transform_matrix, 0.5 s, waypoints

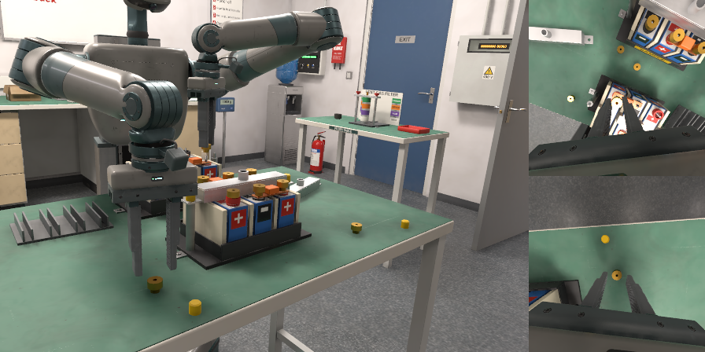R 812 -139 51, 0 0 -100, 0 -100 0, 44. L 414 97 170, 0 0 -100, 70 -71 0, 25. Base. Camera 1440 -287 378, -85 46 -26, 47 88 5
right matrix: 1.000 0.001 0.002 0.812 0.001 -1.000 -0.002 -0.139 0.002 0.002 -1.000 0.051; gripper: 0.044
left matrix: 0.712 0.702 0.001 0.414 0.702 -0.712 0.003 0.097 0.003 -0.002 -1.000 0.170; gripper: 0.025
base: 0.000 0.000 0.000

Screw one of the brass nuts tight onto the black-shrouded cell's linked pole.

right matrix: 1.000 0.001 0.002 0.812 0.001 -1.000 -0.002 -0.138 0.002 0.002 -1.000 0.051
left matrix: 0.706 0.708 -0.002 0.414 0.708 -0.706 -0.001 0.097 -0.002 -0.001 -1.000 0.165; gripper: 0.009
